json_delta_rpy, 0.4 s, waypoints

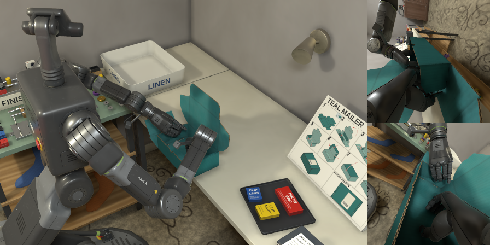R 454 -65 767, 1 0 -100, 23 97 1, 43, tips 17 17 124, 21 73 125, 4 76 125, -12 77 121, -27 79 109. L 468 96 792, 72 2 -69, 0 100 3, 5, tips 16 -34 125, 21 -55 126, 4 -53 126, -12 -54 122, -28 -90 109. Base. Camera -191 -1135 1894, 39 69 -60, 86 -51 -2

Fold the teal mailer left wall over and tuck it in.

{"right": {"position": {"x": -2.2, "y": -0.4, "z": -14.6}, "rotation": {"roll": 0.8, "pitch": 0.1, "yaw": 0.1}, "grip": 0.43, "thumb": {"thumb_x": -1.9, "thumb_y": 2.3, "thumb_z": 0.6}, "index": {"index_x": 0.1, "index_y": 2.4, "index_z": 0.5}, "middle": {"middle_x": 0.0, "middle_y": 0.1, "middle_z": 0.0}, "ring": {"ring_x": 0.0, "ring_y": -0.2, "ring_z": 0.0}, "little": {"little_x": 0.1, "little_y": 0.7, "little_z": 0.0}}, "left": {"position": {"x": 0.7, "y": 0.1, "z": -0.7}, "rotation": {"roll": 0.0, "pitch": 0.1, "yaw": 0.0}, "grip": 0.00, "thumb": {"thumb_x": 6.5, "thumb_y": -47.0, "thumb_z": -29.8}, "index": {"index_x": -2.0, "index_y": 26.3, "index_z": -14.4}, "middle": {"middle_x": 0.9, "middle_y": 13.7, "middle_z": -7.9}, "ring": {"ring_x": 0.8, "ring_y": 8.5, "ring_z": -3.7}, "little": {"little_x": 1.0, "little_y": 2.0, "little_z": 1.0}}, "base": {"forward": 0.1, "left": 0.1, "turn_left": 0.0}}
